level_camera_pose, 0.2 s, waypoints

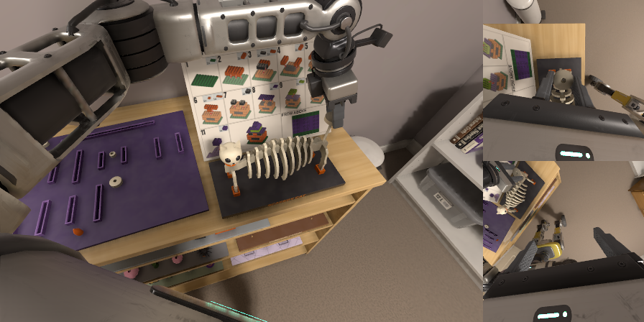R 319 -47 119, 0 100 0, 96 0 -29, 110. L 205 315 363, 35 94 1, 3 0 -100, 37. Base. Head 17 53. Camera 506, 0 80 60, 100 0 0
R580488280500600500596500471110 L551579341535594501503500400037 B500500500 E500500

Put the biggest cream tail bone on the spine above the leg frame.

L551581341535594501503500400001
